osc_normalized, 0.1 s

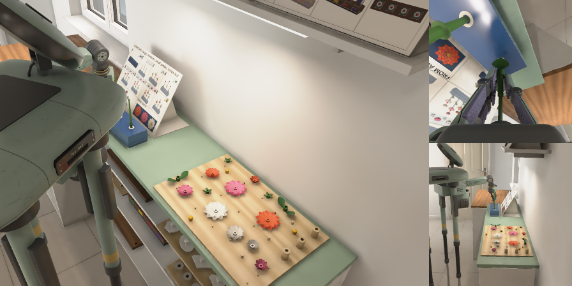R 724 227 124, 31 13 -94, -39 92 0, 15. Base. Camera -438 -566 878, 78 20 -59, 29 -95 7

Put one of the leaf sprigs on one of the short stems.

[-0.002, 0.002, -0.023, 0.000, 0.000, 0.000, 1.00, 0.000, 0.000, 0.000]
